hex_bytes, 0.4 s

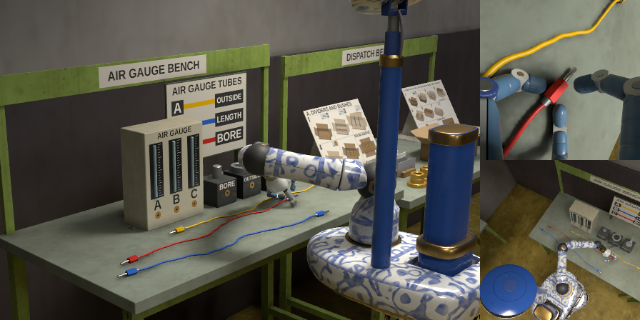R 181 795 2469, 46 70 55, 89 -35 -30, 35, tips 0 -26 132, 22 13 133, -22 13 133. Base. Camera 1671, 0 26 97, 100 0 0

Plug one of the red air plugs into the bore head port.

7E27EF81A800800800D088008487F97C77E37FD82D7E47FC800800800
